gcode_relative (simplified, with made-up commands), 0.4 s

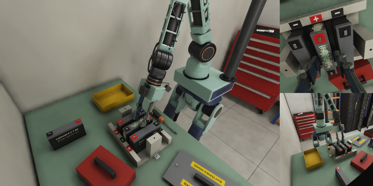R 477 80 118, 37 2 -93, -7 100 0, 42. Base. Camera 747 485 636, -44 -66 -61, -83 55 0

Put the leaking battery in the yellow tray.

G91 G1 X6.6 Y-0.3 Z-17.0 A0.0 B0.1 C-0.2 S41.7
